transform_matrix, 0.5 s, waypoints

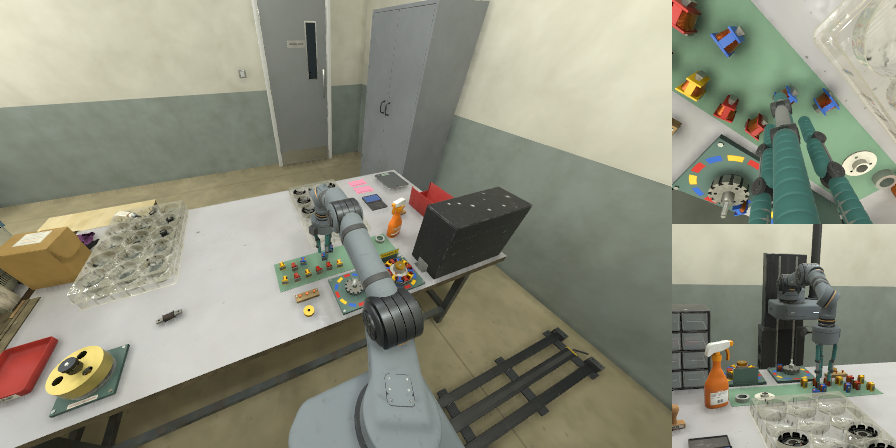R 704 -79 63, -2 0 -100, 100 -4 -2, 36. Base. Camera 21 138 820, 71 -28 -64, -37 -93 0
matrix: 0.038 0.999 -0.017 0.704 0.999 -0.038 -0.002 -0.079 -0.002 -0.017 -1.000 0.063; gripper: 0.036
base: 0.000 0.000 0.000

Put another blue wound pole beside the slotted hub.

matrix: 0.034 0.999 0.001 0.715 0.999 -0.034 -0.005 -0.076 -0.005 0.001 -1.000 0.055
